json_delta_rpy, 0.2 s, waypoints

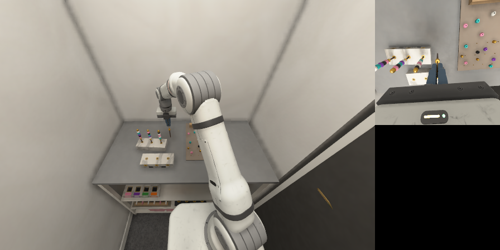R 600 254 1063, 1 -1 -100, -1 -100 1, 3. Base. Camera 6 148 1617, 72 -2 -69, -3 -100 0

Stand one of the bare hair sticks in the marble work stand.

{"arm": {"position": {"x": -71.1, "y": 69.1, "z": 0.8}, "rotation": {"roll": 0.4, "pitch": 0.4, "yaw": 0.6}, "grip": 0.00}, "base": {"forward": -0.2, "left": 0.0, "turn_left": 0.0}}
